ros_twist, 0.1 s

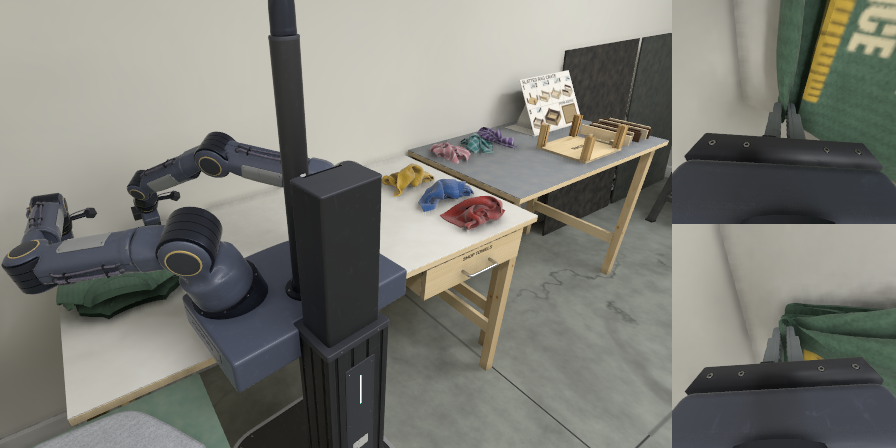R 668 152 890, 50 -5 -87, -86 9 -50, 7. L 690 389 891, 50 -5 -87, -86 8 -50, 7. Base. Camera -683 406 1589, 69 -52 -50, -62 -79 -3

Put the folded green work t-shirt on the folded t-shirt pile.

right_twist: {linear: {x: 0.005, y: 0.001, z: 0.001}, angular: {x: 0.00, y: 0.00, z: 0.00}}
right_gripper: {position: 0.007}
left_twist: {linear: {x: 0.004, y: -0.002, z: 0.001}, angular: {x: -0.02, y: 0.02, z: 0.00}}
left_gripper: {position: 0.007}
cmd_vel: {linear: {x: 0.000, y: 0.000}, angular: {z: 0.00}}
